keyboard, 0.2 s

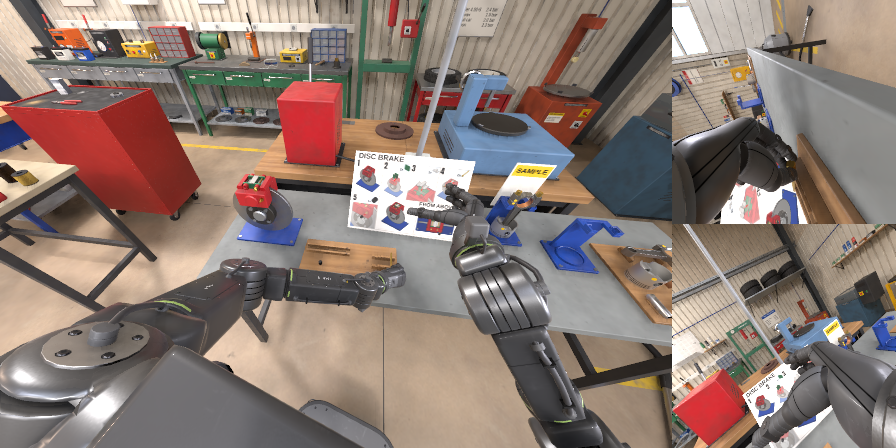R 177 265 318, -51 23 83, 84 -9 54, 81, tips 13 -10 103, 18 89 104, 3 90 105, -11 90 102, -24 88 86. L 185 644 404, 12 54 83, -99 0 14, 4, tips 12 -29 105, 21 -46 106, 6 -46 105, -8 -33 50, -18 -33 45. Base. Camera 1458, 0 72 69, 100 0 0

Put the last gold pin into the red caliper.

L> r9 x4 thumb 1 0 0 index 0 1 -1 ring 0 0 -1 little 0 -1 -1
